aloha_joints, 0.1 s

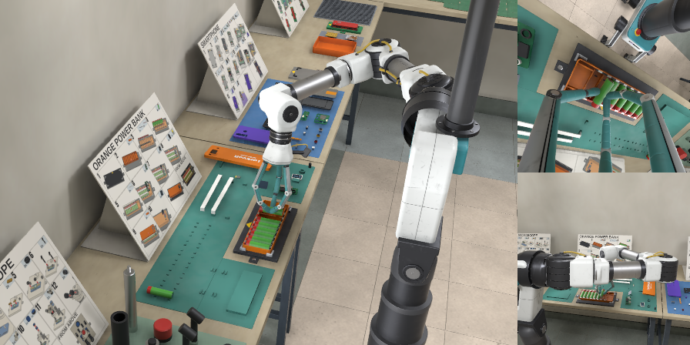R joints 68 69 -85 113 -96 71 133, 401 -227 50, 0 19 -98, -1 98 19, 10, tips 0 -14 197, 3 9 196, -4 9 195. Torso joints 404. Base. Camera 65 1356 1227, 20 -81 -55, -96 -27 6
[1.182, 1.206, -1.480, 1.979, -1.678, 1.233, 2.316, 0.06, 0.000, -0.014, 0.197, 0.003, 0.009, 0.196, -0.004, 0.009, 0.195, 0.404, 0.000, 0.000, 0.000]

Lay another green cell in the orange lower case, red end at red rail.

[1.170, 1.205, -1.486, 1.981, -1.704, 1.213, 2.313, 0.32, 0.000, 0.024, 0.179, -0.035, -0.020, 0.168, 0.034, -0.020, 0.169, 0.404, 0.000, 0.000, 0.000]
